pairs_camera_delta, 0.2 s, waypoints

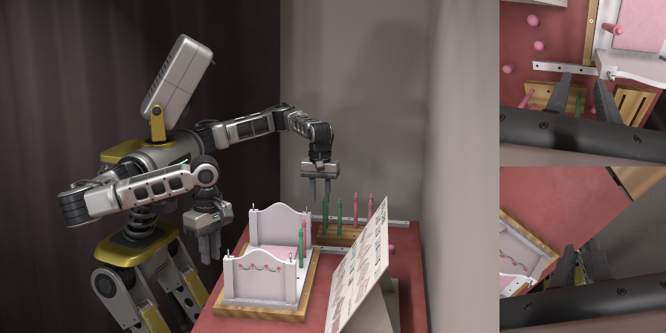R -90 207 1473, 4 94 33, -68 27 -68, 21. L 218 97 1970, 4 95 32, -94 -7 32, 32. Base. Camera 951, -3 -95 -32

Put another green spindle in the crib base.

R: position x=+0 y=+0 z=+0 | L: position x=+29 y=-8 z=+48 rotation rx=+0.4 ry=+2.2 rz=+1.2 | base forward=+0 left=+0 turn_left=+0.0
